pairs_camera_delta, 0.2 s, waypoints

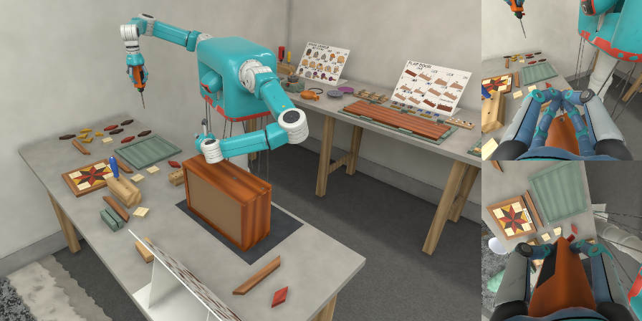R -479 -378 1615, 3 85 53, 93 17 -32, 35, tips 0 -23 122, 24 0 122, 0 25 123, -24 0 122. L -158 -86 1394, -29 -26 92, 62 -78 -2, 4, tips 0 8 121, 7 0 120, 0 -10 121, -10 0 121. Base. Camera 967, -2 -85 -52

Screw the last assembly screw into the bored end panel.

R: position x=+0 y=-1 z=+0 grip=-15 thumb thumb_x=+0 thumb_y=+33 thumb_z=-23 index index_x=-44 index_y=-1 index_z=-38 middle middle_x=+0 middle_y=-46 middle_z=-39 ring ring_x=+45 ring_y=-1 ring_z=-39 | L: position x=+0 y=+3 z=+2 rotation rx=-0.1 ry=+0.2 rz=-0.1 grip=-4 thumb thumb_x=+0 thumb_y=-2 thumb_z=-1 index index_x=-2 index_y=+0 index_z=-2 middle middle_x=+0 middle_y=+5 middle_z=-3 ring ring_x=+5 ring_y=+0 ring_z=-2 | base forward=+0 left=+0 turn_left=+0.0
